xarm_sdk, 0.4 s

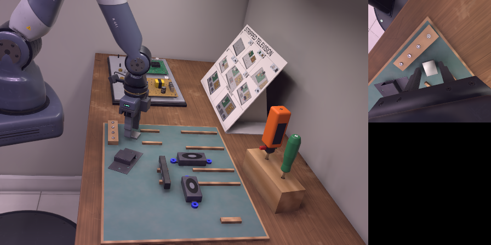R 346 -156 33, 0 1 -100, 74 67 0, 47. Base. Camera -112 -1053 635, 51 71 -48, 85 -51 14
arm.set_servo_cartesian([345.9, -155.5, 32.5, 179.8, -0.4, 132.3])
arm.set_gripper_position(361)
base.move(0.0, 0.0, 0.0)

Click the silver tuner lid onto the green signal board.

arm.set_servo_cartesian([346.2, -155.4, 20.7, 179.8, -0.4, 132.3])
